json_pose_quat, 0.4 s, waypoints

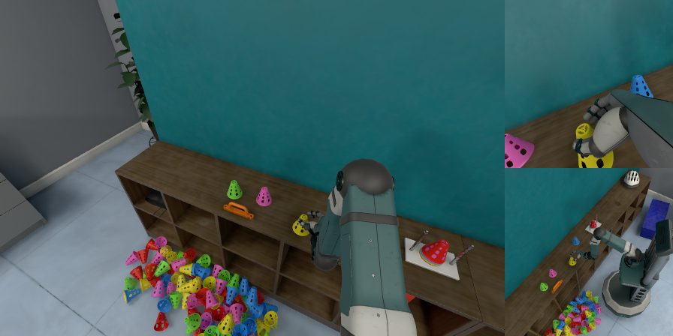R 609 -11 79, 71 51 -49, 59 -81 0, 38, tips 15 20 125, 21 73 125, 5 74 125. Base. Camera 25 177 834, 76 4 -65, 5 -100 0
{"arm": {"position": [0.609, -0.011, 0.079], "rotation": [0.154, -0.822, -0.267, -0.479], "gripper": 0.038, "thumb": [0.015, 0.020, 0.125], "index": [0.021, 0.073, 0.125], "middle": [0.005, 0.074, 0.125]}, "base": [0.000, 0.000, 0.000]}

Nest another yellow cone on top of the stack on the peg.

{"arm": {"position": [0.610, -0.010, 0.069], "rotation": [0.155, -0.822, -0.267, -0.479], "gripper": 0.018, "thumb": [0.015, 0.022, 0.124], "index": [0.021, 0.066, 0.125], "middle": [0.004, 0.073, 0.126]}}
